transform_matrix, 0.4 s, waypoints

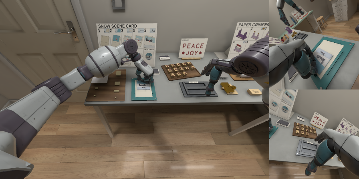R 680 -217 156, 0 0 -100, 100 0 0, 119, tips 21 -14 152, 30 130 154, 6 130 155. L 728 104 6, -1 -3 -100, 14 99 -3, 0, tips 24 -43 133, 27 -73 135, 9 -54 89. Base. Head 17 51. Camera 212 22 558, 61 18 -77, 29 -96 0
right matrix: 0.000 1.000 0.001 0.680 1.000 0.000 0.000 -0.217 0.000 0.001 -1.000 0.156; gripper: 0.119; thumb: 0.021 -0.014 0.152; index: 0.030 0.130 0.154; middle: 0.006 0.130 0.155
left matrix: -0.991 0.135 -0.009 0.728 0.136 0.990 -0.031 0.104 0.004 -0.032 -0.999 0.006; gripper: 0.000; thumb: 0.024 -0.043 0.133; index: 0.027 -0.073 0.135; middle: 0.009 -0.054 0.089
base: 0.000 0.000 0.000
head: 0.291 0.882

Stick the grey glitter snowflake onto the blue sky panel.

left gripper: 0.007; thumb: 0.024 -0.039 0.133; index: 0.027 -0.076 0.135; middle: 0.009 -0.054 0.091
